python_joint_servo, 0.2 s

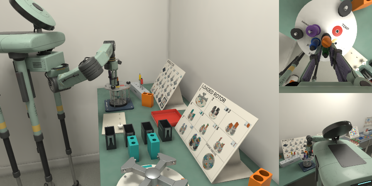R joints 37 110 -65 127 -60 97 43, 508 181 184, 1 -1 -100, 80 -60 1, 24. Torso joints 617. Base. Camera 909 -1120 624, -15 92 -36, 99 15 -3
arm.servo_j([0.644, 1.918, -1.141, 2.212, -1.044, 1.690, 0.749])
arm.gripper.move(0.024)
torso.move(0.617)
base.move(0.000, 0.000, 0.000)

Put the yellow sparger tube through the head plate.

arm.servo_j([0.641, 1.959, -1.076, 2.148, -0.980, 1.742, 0.730])
